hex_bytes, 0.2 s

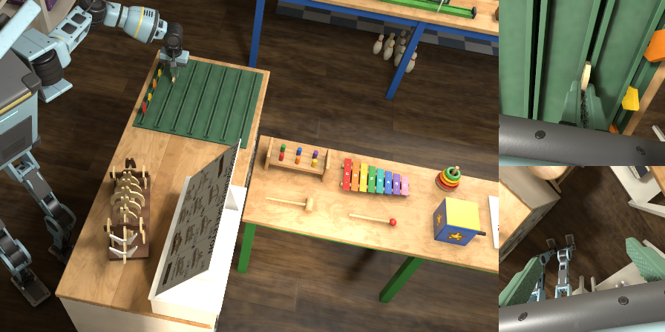R -614 1194 479, 0 100 0, -64 0 -77, 110. L -165 1528 1545, 0 100 0, -98 0 18, 5. Base. Camera 1567, 8 81 58, 100 -9 0

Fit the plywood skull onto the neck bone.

8008008008008008000008097FC767800800800FF7800800800
